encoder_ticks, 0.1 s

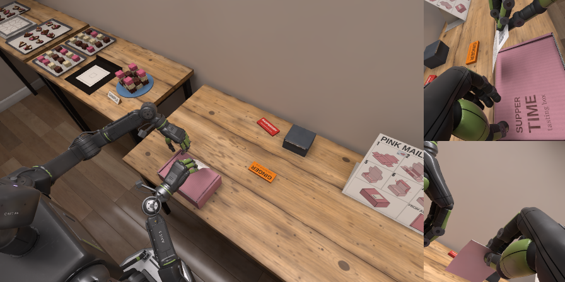R joints 17 11 -51 117 -55 -61 61, 507 -18 1008, 82 2 -57, 57 0 82, 0, tips 15 40 124, 21 50 125, 4 51 124, -12 49 121, -27 49 110. L joints 56 27 -43 76 78 -80 -33, 548 105 950, -10 -5 -99, -37 93 -1, 30, tips 15 -25 125, 21 -69 126, 4 -69 125, -13 -70 122, -28 -72 110. Torso joints 457. Base. Camera 204 -459 1842, 42 43 -80, 63 -77 -8
2237,2173,1468,3374,1428,1350,2740,0,15,40,124,21,50,125,4,51,124,-12,49,121,-27,49,110,2686,2350,1554,2916,2939,1139,1669,30,15,-25,125,21,-69,126,4,-69,125,-13,-70,122,-28,-72,110,457,0,0,2048

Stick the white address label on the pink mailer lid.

2219,2153,1432,3335,1365,1347,2787,0,16,53,119,20,44,123,5,48,123,-12,49,121,-27,49,110,2690,2330,1536,2889,2935,1133,1630,30,15,-24,125,21,-70,126,4,-69,126,-13,-70,122,-28,-72,110,458,0,0,2048
